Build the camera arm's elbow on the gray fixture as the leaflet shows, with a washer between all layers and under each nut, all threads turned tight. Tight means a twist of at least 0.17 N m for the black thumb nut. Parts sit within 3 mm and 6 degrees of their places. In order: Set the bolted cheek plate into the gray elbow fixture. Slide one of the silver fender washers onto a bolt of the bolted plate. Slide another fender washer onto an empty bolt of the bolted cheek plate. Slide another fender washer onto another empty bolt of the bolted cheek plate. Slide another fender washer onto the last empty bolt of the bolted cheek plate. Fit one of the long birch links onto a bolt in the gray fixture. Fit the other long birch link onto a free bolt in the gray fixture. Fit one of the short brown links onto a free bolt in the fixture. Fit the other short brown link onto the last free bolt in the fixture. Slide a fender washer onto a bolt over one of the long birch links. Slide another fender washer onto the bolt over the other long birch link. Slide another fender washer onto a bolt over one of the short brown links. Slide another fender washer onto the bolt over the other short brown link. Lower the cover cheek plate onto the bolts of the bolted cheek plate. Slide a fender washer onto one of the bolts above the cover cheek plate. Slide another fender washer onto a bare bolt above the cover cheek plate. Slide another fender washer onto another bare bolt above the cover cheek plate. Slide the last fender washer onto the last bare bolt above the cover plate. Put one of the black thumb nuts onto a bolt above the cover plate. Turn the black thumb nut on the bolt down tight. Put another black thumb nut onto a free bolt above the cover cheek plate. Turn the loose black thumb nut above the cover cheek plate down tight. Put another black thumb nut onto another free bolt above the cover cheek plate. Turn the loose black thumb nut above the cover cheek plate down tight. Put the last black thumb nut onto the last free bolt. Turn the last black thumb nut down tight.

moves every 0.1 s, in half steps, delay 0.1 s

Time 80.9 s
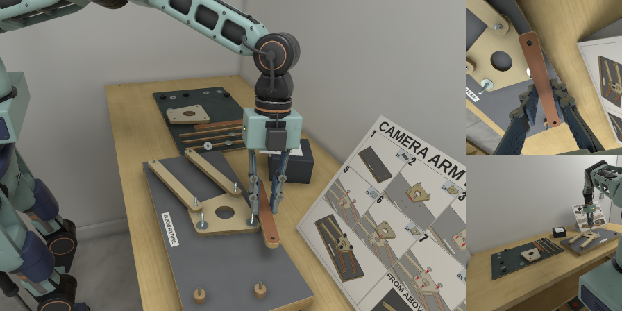C533 R521607373501599483600500509025e440517419

R507500480
R502500492500502500500
hold
hold
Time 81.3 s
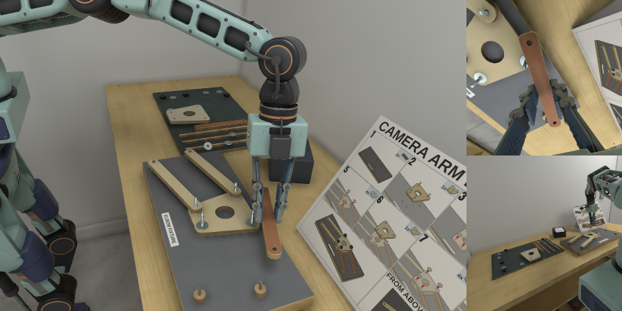C533 R522607369501598483600500505025e441523414

hold
R495500490
R487502475
R482502465
R480502463
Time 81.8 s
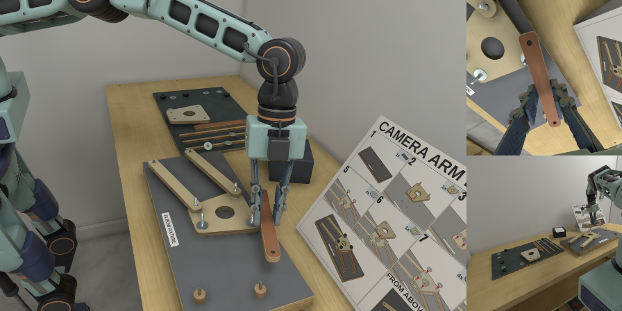C533 R521607366501598483600500506025e441522413

R482502467
R485502475
R493504488
R498506498
